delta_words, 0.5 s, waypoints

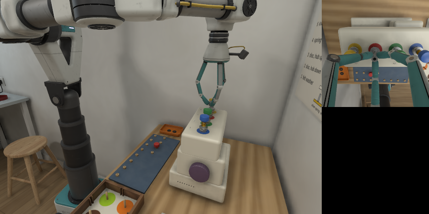R 183 208 583, 0 100 0, -81 0 -59, 9, tips 0 -12 199, 9 4 200, -9 5 199. Base. Camera 500, 0 36 93, 100 -1 0

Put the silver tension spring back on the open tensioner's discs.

R left 1 down 8 close 9t500508498i492493496m508494497 B501500500
